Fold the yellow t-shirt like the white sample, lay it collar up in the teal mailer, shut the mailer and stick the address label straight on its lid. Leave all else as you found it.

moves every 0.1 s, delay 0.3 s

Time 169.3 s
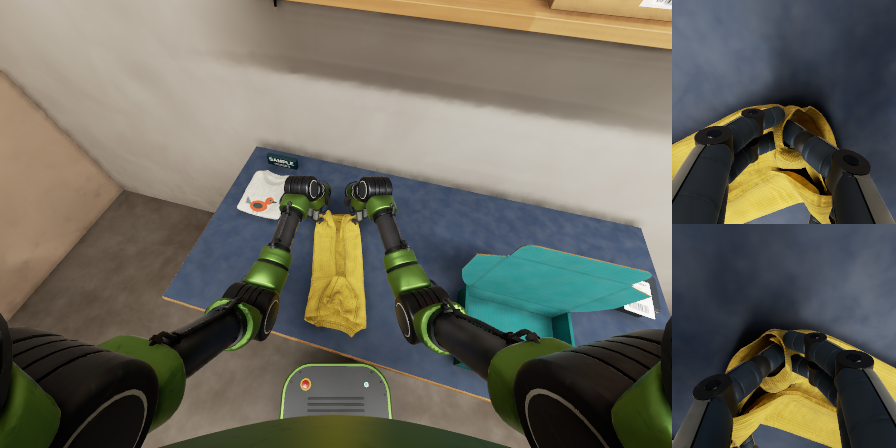C558 R514705384500600501556501417000t500493646i512508648m488510647e545648285 L484705385500600501554499584000t500504646i512492648m488491645e455647285 E500558

R500480475501498500500 L499480477
R500480475501498500500 L500480476501502500500
R499480475501498500500 L500480476501502500500
R499481475501498500500 L500481477501502500500
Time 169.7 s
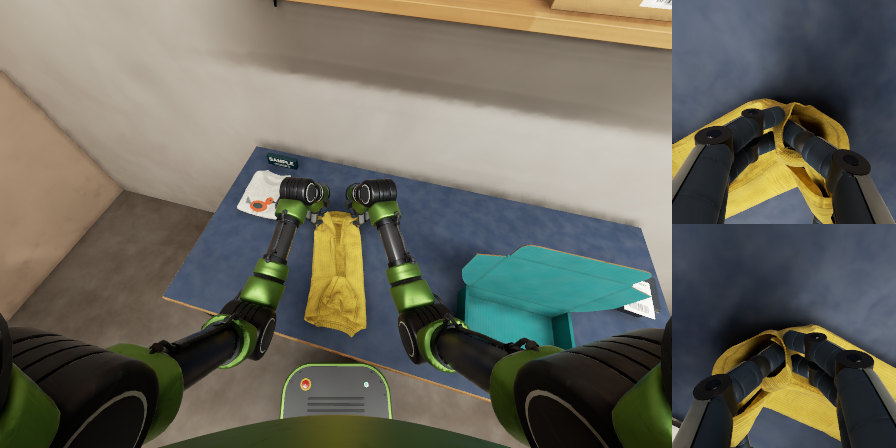C558 R515697376500600504558504419000t500493646i512508648m488510647e547652276 L484697377500600504556496583000t500504646i512492648m488491645e453651276 E500558

R500482477 L499482478501501501500
R500485480501499500500 L500485482501501501500
R500488485 L500489486501501500500
R500493491 L500493492
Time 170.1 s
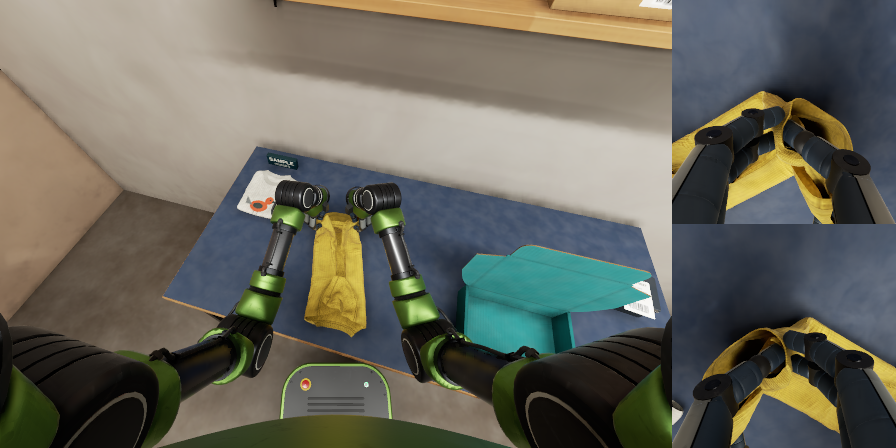C558 R515690368500600506561505421000t500493646i512508648m488510647e548654269 L484690369500600506558495581000t500504646i512492648m488491645e452654270 E500558

hold
hold
hold
L500499499
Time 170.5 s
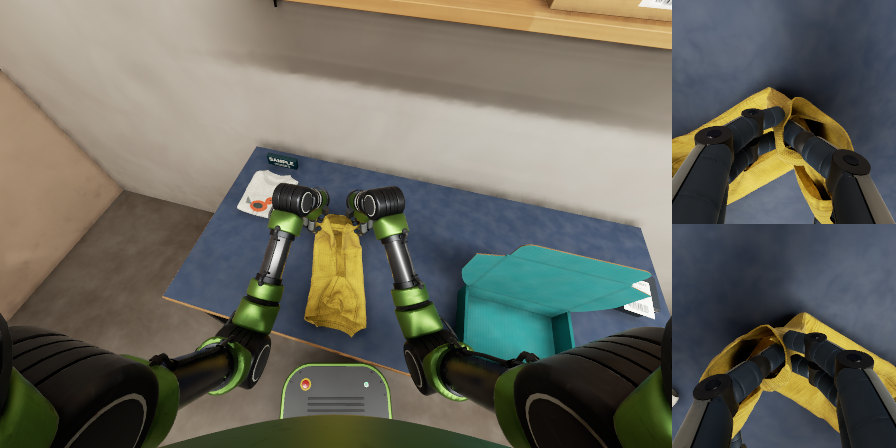C558 R515686363500600507561506421000t500493646i512508648m488510647e549656265 L484686364500600507559494580000t500504646i512492648m488491645e451655266 E500558

hold
hold
hold
hold
hold
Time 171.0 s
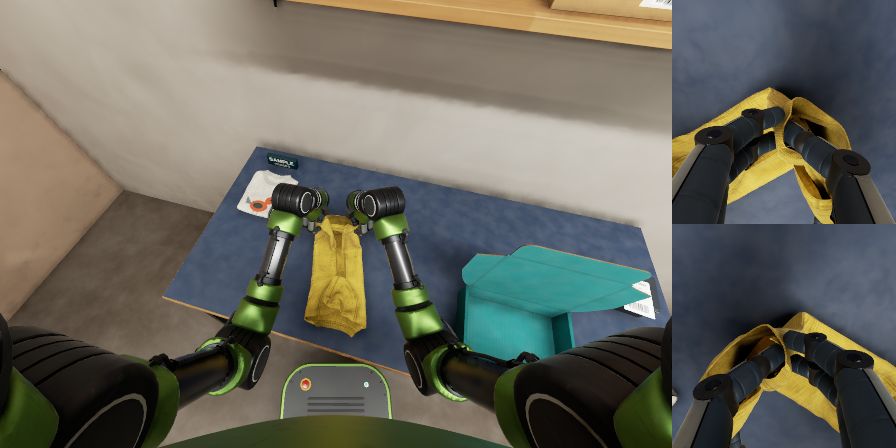C558 R515686362500600507561506421000t500493646i512508648m488510647e549656265 L484686364500600507559494580000t500504646i512492648m488491645e451655266 E500558

hold
B495500500
B483499500
B467498500
B454498499
B447498499
B448497499
